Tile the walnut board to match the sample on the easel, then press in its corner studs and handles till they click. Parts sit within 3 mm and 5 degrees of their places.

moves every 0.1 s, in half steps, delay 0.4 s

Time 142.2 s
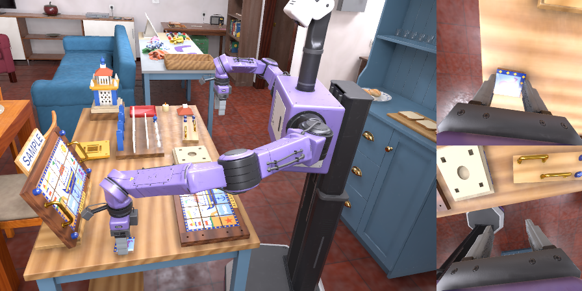C528 R511633585500600500476500597067e570593643 L441677416500600500485500599055e520595402

L539452549500524500500
L562458580500538500500e531474468
L579466602500548500500e528482471
L589476615499556499500
L592482620499560499500
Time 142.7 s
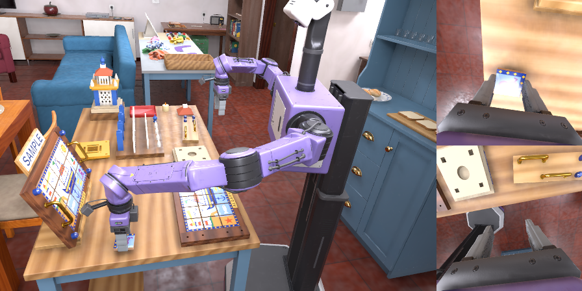C528 R511633585500600500476500597067e570593643 L442673417500600501487499599055e521592400

L594486622501562499500
L595490623501564499500e499494501
L595492620501564499500
L595494620501564499500
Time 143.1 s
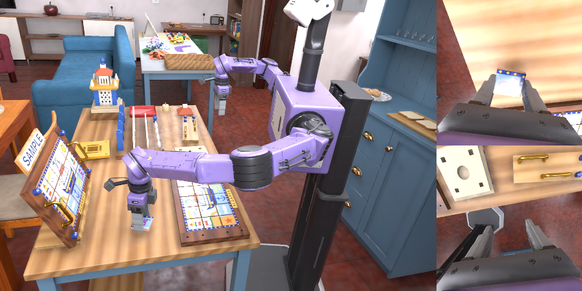C528 R511633585500600500476500597067e570593643 L454666433499600500513500599055e526588395

L594496622501562499500
L594496622501562499500
L594498622500562500500e458496552
L594500622500562500500e453500563
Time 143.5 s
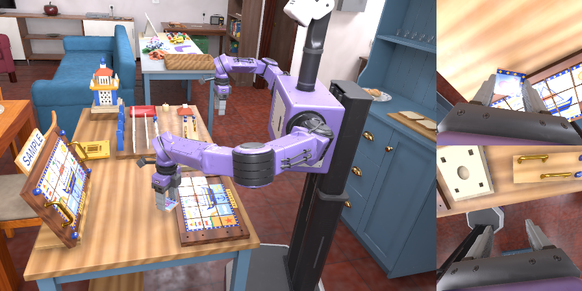C528 R511633585500600500476500597067e570593643 L470664454499600500549501587055e526586395

L594502622501560499500e449504579
L591504619501554499500e449502587
L582508605501546499500e456506583
L569512587501536499500
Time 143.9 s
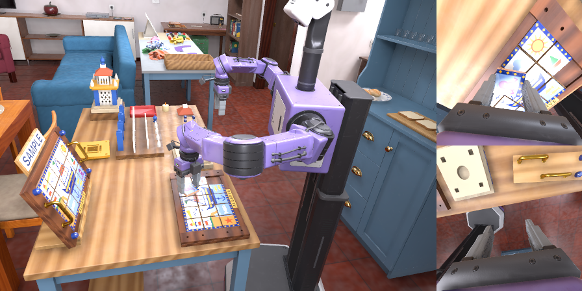C528 R511633585500600500476500597067e570593643 L487664476500600500578500562055e520584402

L543518553501522499500
L520520525
hold
hold
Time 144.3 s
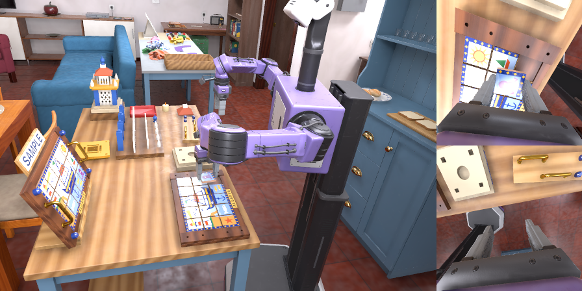C528 R511633585500600500476500597067e569593643 L502664496500600500594500533055e511585417

L499502499
hold
L500500500
L500500500
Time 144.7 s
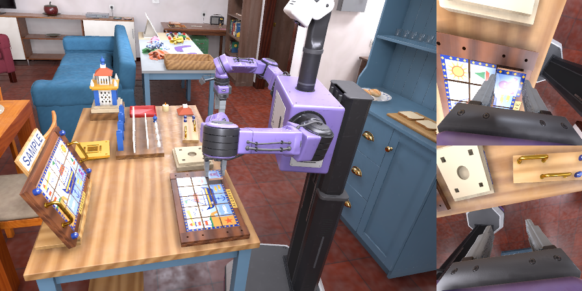C528 R511633585500600500476500597067e570593643 L508667503500600500597500523055e508587423

L501508499500502500500
L500518497
L501526499
L500526500
L500518500
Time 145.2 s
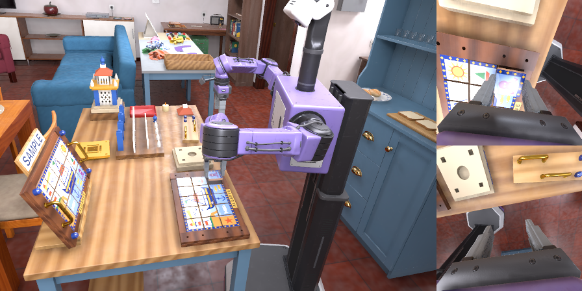C528 R511633585500600500476500597067e570593643 L508668503500600500597500524055e508587423

hold
hold
L500500500499500501500
hold
